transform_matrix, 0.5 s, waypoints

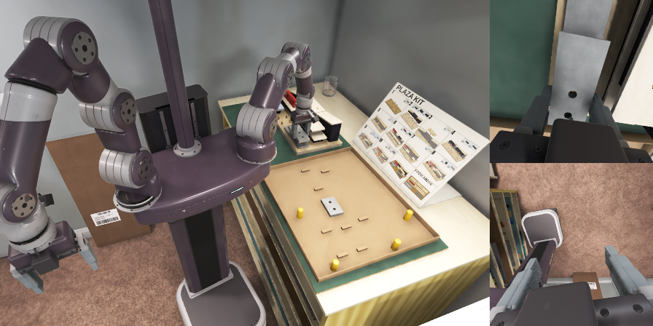R 247 -369 351, 0 0 -100, 0 -100 0, 94. L -194 576 82, 0 0 -100, 21 98 0, 54. Base. Camera 697 -182 919, -67 34 -66, 47 88 -2
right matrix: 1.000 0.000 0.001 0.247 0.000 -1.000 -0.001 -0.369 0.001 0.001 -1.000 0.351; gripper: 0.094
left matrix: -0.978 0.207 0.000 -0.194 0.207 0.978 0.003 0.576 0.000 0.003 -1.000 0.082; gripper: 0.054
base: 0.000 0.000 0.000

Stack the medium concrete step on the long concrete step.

right matrix: 1.000 0.000 0.000 0.247 0.000 -1.000 -0.001 -0.369 0.000 0.001 -1.000 0.351
left matrix: -0.978 0.207 0.000 -0.193 0.207 0.978 0.003 0.577 0.001 0.003 -1.000 0.070; gripper: 0.044
